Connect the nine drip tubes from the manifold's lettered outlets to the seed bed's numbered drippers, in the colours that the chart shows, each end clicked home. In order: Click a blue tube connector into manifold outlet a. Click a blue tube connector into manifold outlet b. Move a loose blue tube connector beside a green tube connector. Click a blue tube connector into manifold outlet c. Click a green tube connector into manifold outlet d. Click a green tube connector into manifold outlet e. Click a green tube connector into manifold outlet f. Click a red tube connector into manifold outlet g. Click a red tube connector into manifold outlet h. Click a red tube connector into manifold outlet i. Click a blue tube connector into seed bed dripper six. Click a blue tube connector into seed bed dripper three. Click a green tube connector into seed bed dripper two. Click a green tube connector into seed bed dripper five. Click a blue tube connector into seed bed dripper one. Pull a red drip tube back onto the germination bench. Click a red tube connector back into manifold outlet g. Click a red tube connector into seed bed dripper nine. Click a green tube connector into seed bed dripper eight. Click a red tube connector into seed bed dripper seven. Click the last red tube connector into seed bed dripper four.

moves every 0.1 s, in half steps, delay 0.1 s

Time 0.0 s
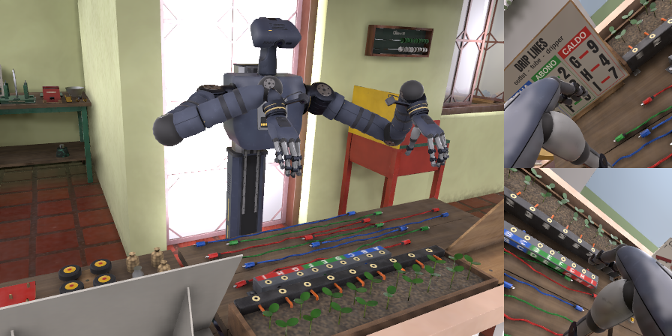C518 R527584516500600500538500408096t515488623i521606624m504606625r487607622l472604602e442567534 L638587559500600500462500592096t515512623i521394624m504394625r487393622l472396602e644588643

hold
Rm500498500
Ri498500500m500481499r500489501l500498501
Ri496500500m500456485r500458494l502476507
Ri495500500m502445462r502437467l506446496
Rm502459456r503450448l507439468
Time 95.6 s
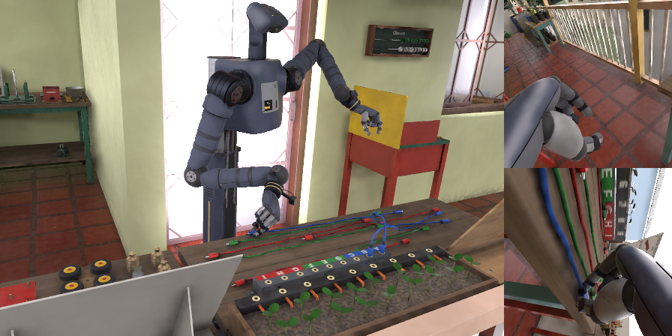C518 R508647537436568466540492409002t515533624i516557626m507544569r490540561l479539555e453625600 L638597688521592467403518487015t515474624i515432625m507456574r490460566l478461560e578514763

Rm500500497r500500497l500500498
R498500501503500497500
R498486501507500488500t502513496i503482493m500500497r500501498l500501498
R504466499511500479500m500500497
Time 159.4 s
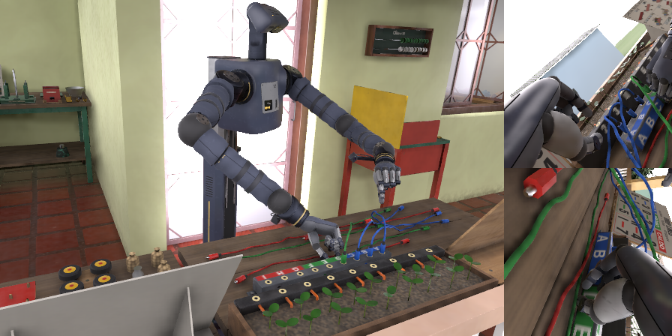C518 R561647498532573440591493540002t514534624i516560625m507543574r490540566l479539559e462564525 L602612532494577436527563573015t515474624i515432625m507456574r490460566l478461560e600585657

R466502490500524500500t501498501
R460502488500532500500t502497501
R455500487500536500500t502496501
R453500486500536500500
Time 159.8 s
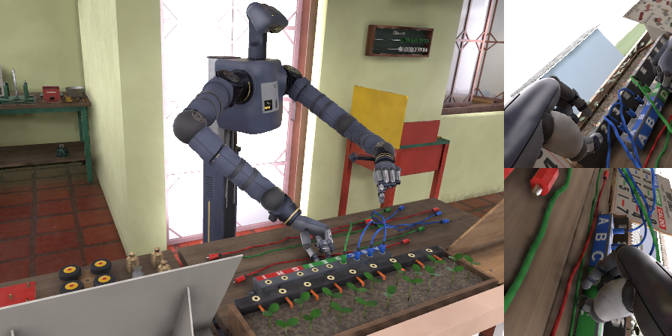C518 R553647496520573435597493522001t514535624i516560625m507543574r490540566l479539559e458562525 L602611532494577436527563573015t515474624i515432625m507456574r490460566l478461560e600585657

R451502486500536500500t502496501
R456502489500538500500
R463502491501538502500
R469502494501536502500
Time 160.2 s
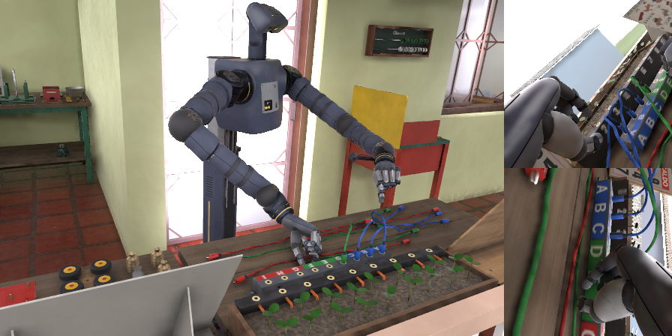C518 R542647493502573432600492494003t514534624i516560625m507543574r490540566l479539559e455561526 L602611532494577436527563573015t515474624i515432625m507456574r490460566l478461560e600585657

R479502497500530500500t503496501
R488500501500520500500
R494498502500512500500t503492500i499504500
R498490499498512501500t502488500i499508500
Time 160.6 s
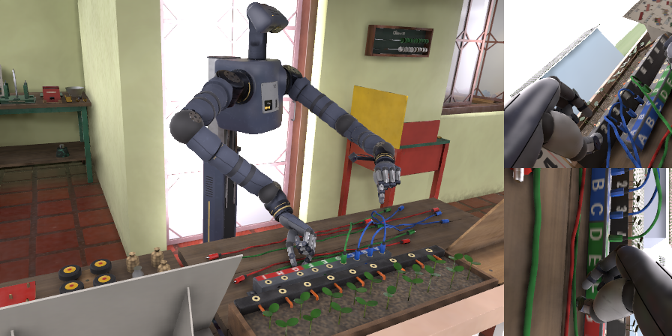C518 R538647493488573433597493475004t515533625i516560625m507543574r490540566l479539559e456562526 L602611532494577436527563573015t515474624i515432625m507456574r490460566l478461560e600585657

R497482495496516501500t502488500
R494472491496522501500t500495500
R487468491497528503500t498502500
R481472491495530503500
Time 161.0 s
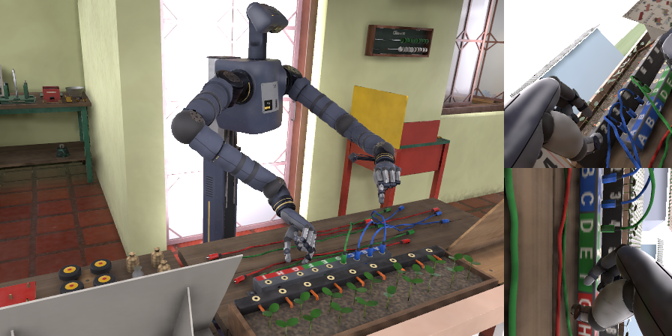C518 R536642491478572434592493462019t517522625i515568625m507543574r490540566l479539559e457562525 L602611532494577436527563573015t515474624i515432625m507456574r490460566l478461560e600585657

R477478490495530503500
R479484491495526503500
R486492495496520501500t500501500
R493498498498510501500e512498497
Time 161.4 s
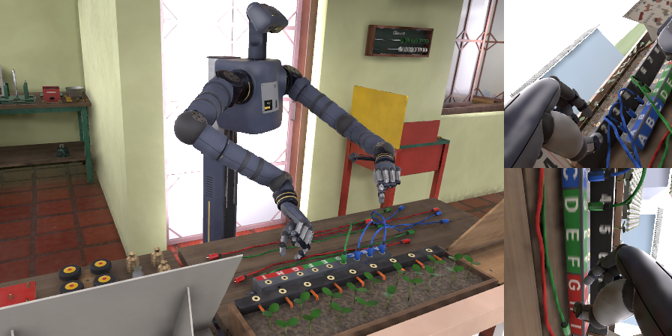C518 R531638489464569438582493444016t515525625i515568625m507543574r490540566l479539559e459563525 L602611532494577436527563573015t515474624i515432625m507456574r490460566l478461560e600585657

hold
hold
hold
R463496477500502500500
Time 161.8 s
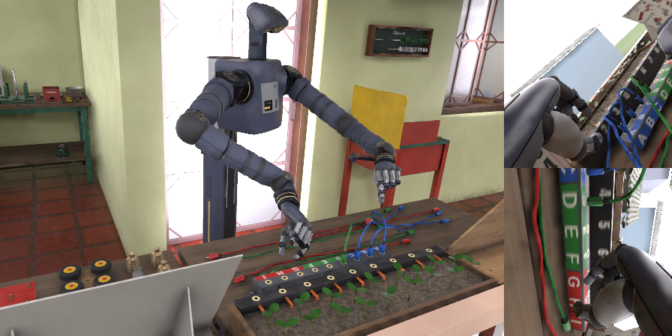C518 R530638489462569438581493442015t515526625i515568625m507543574r490540566l479539559e460562524 L602611532494577436527563573015t515474624i515432625m507456574r490460566l478461560e600585657

R430496454500504500500
R421504451500504500500
R431512458
R460508475500502500500
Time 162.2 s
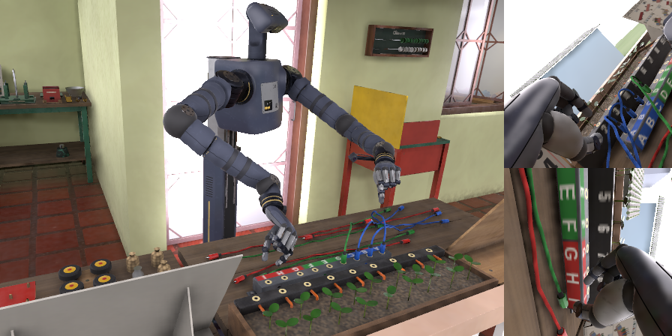C518 R516638481460569439580493440015t515526625i515568625m507543574r490540566l479539559e452559526 L602611532494577436527563573015t515474624i515432625m507456574r490460566l478461560e600585657

hold
hold
R500500500
R500504500t500503500i500497500
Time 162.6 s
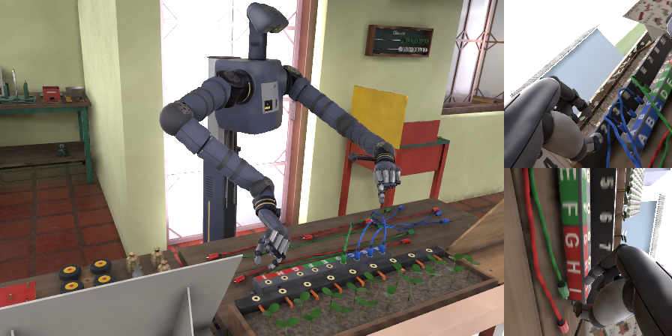C518 R513639479460569440579493439015t515526625i515568625m507543574r490540566l479539559e449558527 L602612532494577436527563573015t515474624i515432625m507456574r490460566l478461560e600585657

R500520500500496500500t500505499i501496499
R500536500500494500500t500503500i500497500
R499538498500496500500t500504499i500496499
R500532500t500499500i499500500
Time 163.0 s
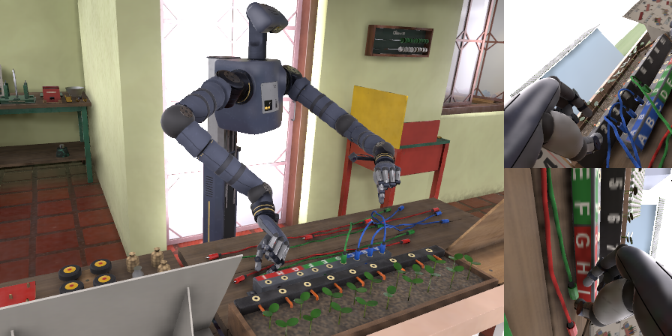C518 R513644478461569439581493441010t515529624i515565625m507543574r490540566l479539559e450559527 L602611532494577436527563573015t515474624i515432625m507456574r490460566l478461560e600585657

R500524500t500499500i500501500
R501518502
R498514501
Rt504502501i500497501
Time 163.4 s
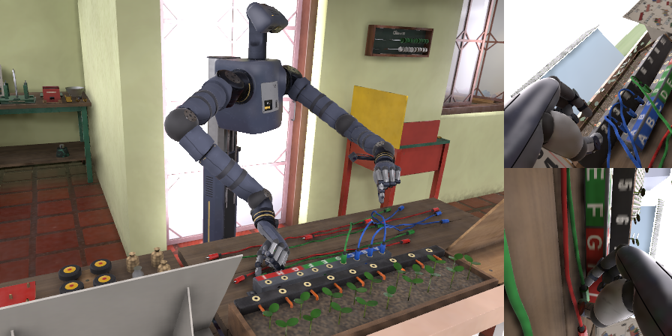C518 R513648478461568438581493442008t511531623i515565625m507543574r490540566l479539559e452562527 L602611533494576436527563573015t515474624i515432625m507456574r490460566l478461560e600585657

Rt504503501
Ri501496500
Rt504506500i501493499
R495514497t504506500i501492500
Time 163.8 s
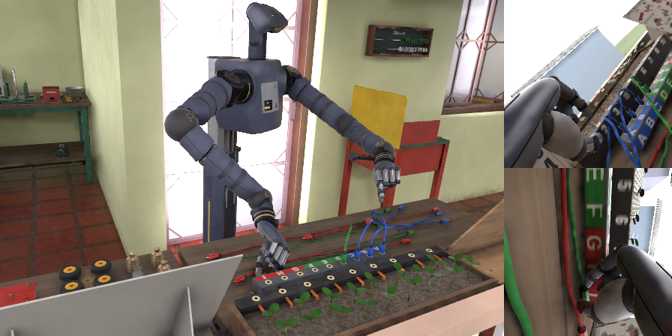C518 R514648479462568438581492442007t511531625i515563626m507543574r490540566l479539559e452562527 L602611532494576436527563573015t515474624i515432625m507456574r490460566l478461560e600585657

Rt504507500
R494514500502500501500t503504500i501491499
Rt504506498i502492497
Rt504510497i502486495m500500498r500500498l500501498
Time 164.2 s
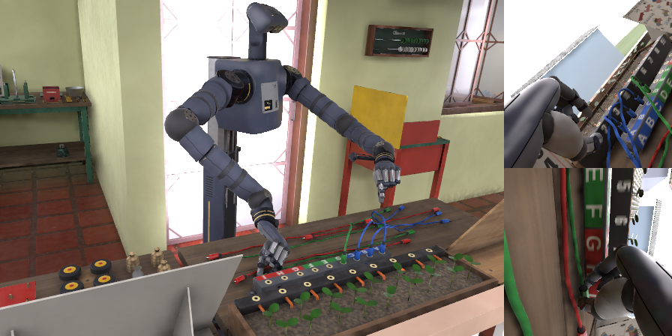C518 R514647479462568437581492442003t512535625i515561627m507543574r490540566l479539559e452562527 L602611533494576436527563573015t515474624i515432625m507456574r490460566l478461560e600585657

Rt504514495i503482493m500500497r500500497l501500497
Rm500500497l501501497
Rm500500497r500500497l501501497
Rm500500497r500500497
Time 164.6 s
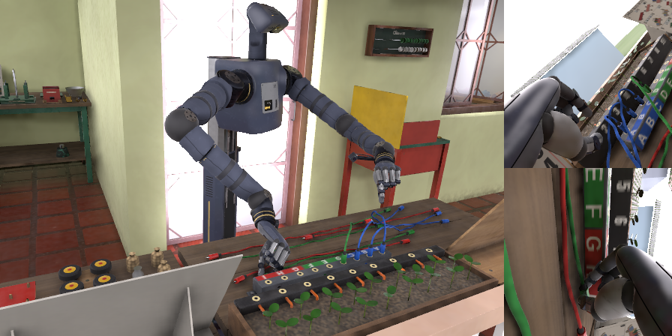C518 R514647478462568437581491442000t512537624i515561626m507544571r490540563l479539556e452562527 L602611532494576436527563573015t515474624i515432625m507456574r490460566l478461560e600585657

hold
Rm500500497r500500497l500500498
R494512500504500501500
R494506500509502496500t503513496i503481493m500500497r500501497l500500498
R492496500515506488500m500500497l500501498
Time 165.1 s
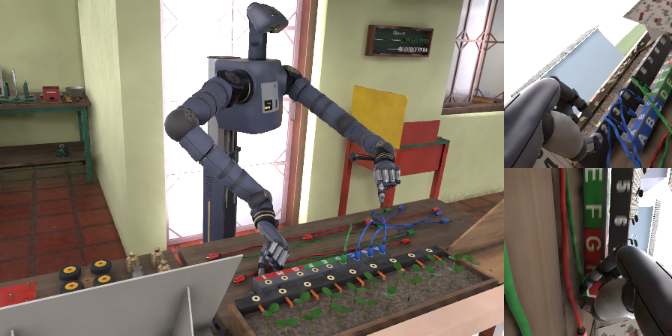C518 R514647478463568437581491442000t512537624i515561626m507544567r491540559l479540554e452562527 L602611532494576436527563573015t515474624i515432625m507456574r490460566l478461560e600585657

R494480502520508480500m500500497
R499462502520510474500m500501498r499501499
R506452509521510472500t503511497i502487496m500501498r499501499l500501499
R512452515522510473500t502507498i501491498m500501499r499501499
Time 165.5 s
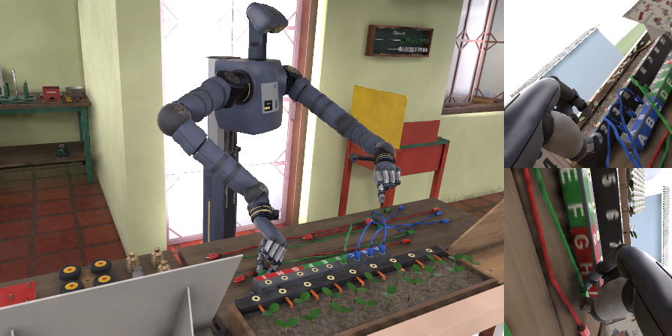C518 R513644479470580448576488436001t512535624i516558626m507544564r490541557l479541552e446557528 L602612532494577436527563573015t515474624i515432625m507456574r490460566l478461560e600585657

R519454518522510473500t502508498m500500501r500501500l500500501
R524462521521510472500
R528468521521510472500i501492497r500500501
R533470522520510474500
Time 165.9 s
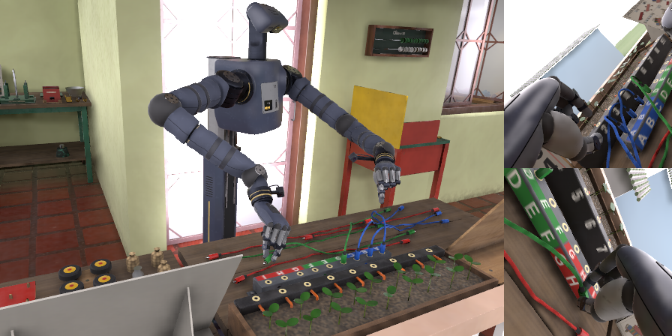C518 R518635483485592465568484428002t512534625i516558626m507545564r490542557l478541552e440552530 L602611532494577436527563573015t515474624i515432625m507456574r490460566l478461560e600585657

R537476521520508474500
R540480516521508472500
R540482512522510473500
R542486510522510473500
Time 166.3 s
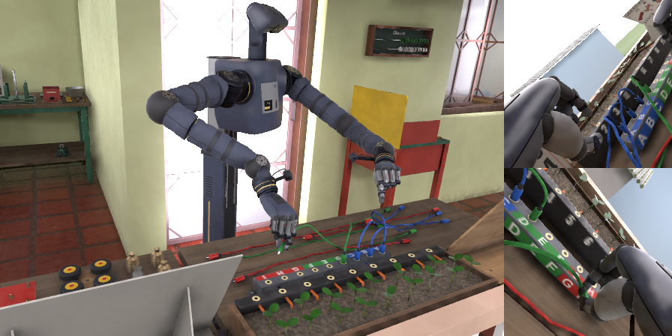C518 R527629488503598480559482421003t512534625i516558626m507545564r490542557l478541552e439550531 L602611532494577436527563573015t515474624i515432625m507456574r490460566l478461560e600585657

R545488505521510472500
R545490498520510472500
R546494494520510474500
R546496488522510473500
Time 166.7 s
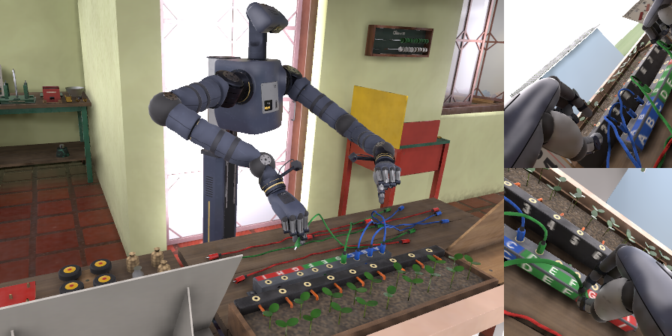C518 R537627490523597495549484414003t512534625i516558626m507545564r490542557l478541552e441552529 L602611532494577436527563573015t515474624i515432625m507456574r490460566l478461560e600585657

R545500484521510472500e526508489
R542504479520510472500t502510497i501493498m500499501e528504488
R539508475520510472500e528514490
R537516474521510472500
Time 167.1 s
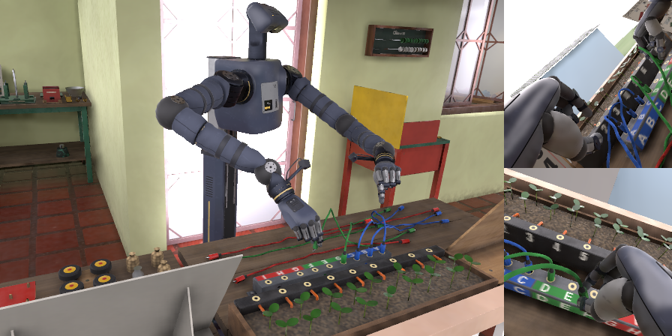C518 R548626487543590508540489409002t512534625i516558626m507545565r490542557l478541552e447553527 L602611532494577436527563573015t515474624i515432625m507456574r490460566l478461560e600585657

R525524479522510473500t503510497i502491497
R514524484520508474500t503512497i502490497m500501499
R506522490517508477500t502510497i501491497r500501499l500500499
R501516496512506482500i500492498
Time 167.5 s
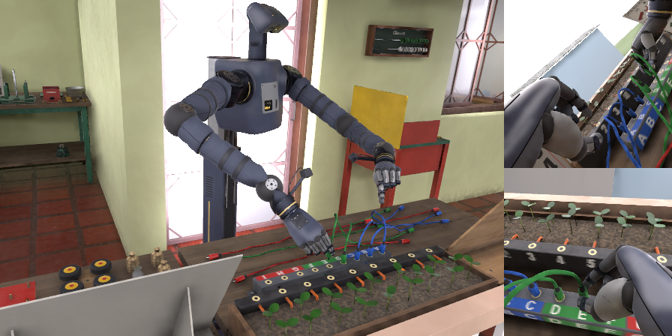C518 R555631482561577518532497405002t512535625i516558626m507544565r490542557l478541552e452558526 L602612532494577436527563573015t515474624i515432625m507456574r490460566l478461560e600585657

R498510499506504490500i501492498r500501500l501500500
Rr500500501
Rt503509498m500499501
hold
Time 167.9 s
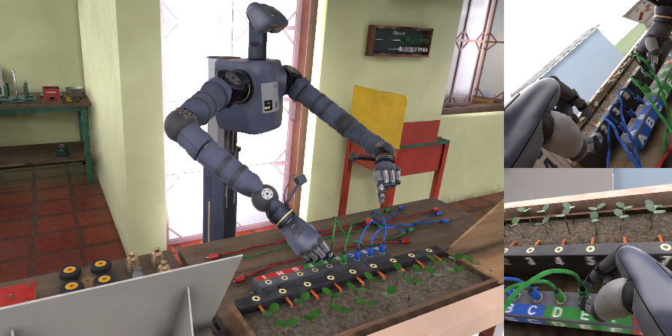C518 R555633482568570520529500404002t512535624i516559626m507545564r490543557l479541552e452562527 L602611532494577436527563573015t515474624i515432625m507456574r490460566l478461560e600585657

hold
hold
Re497510503
Re493518506
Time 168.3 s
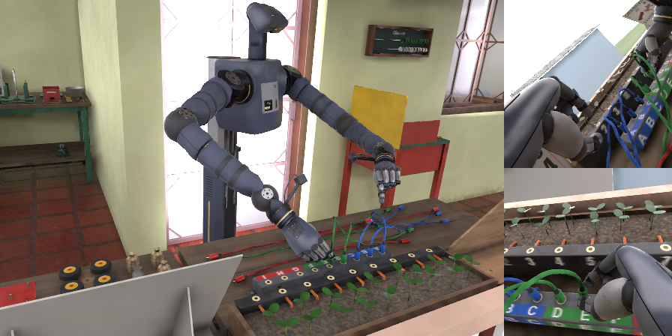C518 R555633482568571520529500404002t513535625i516559626m507544565r490543558l479541552e452562527 L602611532494577436527563573015t515474624i515432625m507456574r490460566l478461560e600585657

R501500502e492522508
Re494520508
Re494520508
Re492526510
